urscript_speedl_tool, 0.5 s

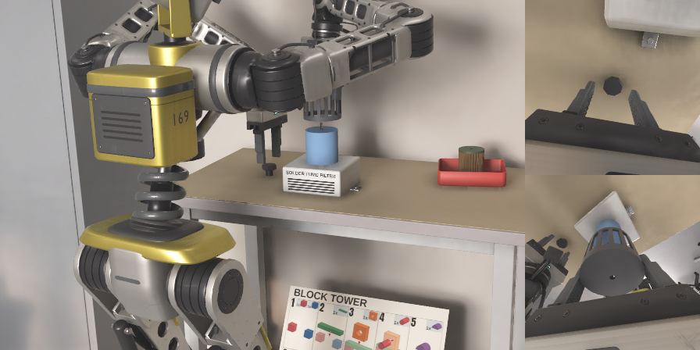R 118 302 1757, -12 98 -13, 68 -1 -73, 86. L -4 472 1877, 0 100 0, -55 0 -84, 58. Base. Camera 1373, -1 27 96, 100 4 0

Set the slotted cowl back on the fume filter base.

speedl(in_tool([0.000, -0.005, 0.014, 0.00, 0.00, 0.00]), a=5) # right
rq_move(77) # right
speedl(in_tool([-0.001, 0.002, 0.012, 0.00, 0.00, 0.00]), a=5) # left
rq_move(121) # left
set_base([0.000, 0.000, 0.000])
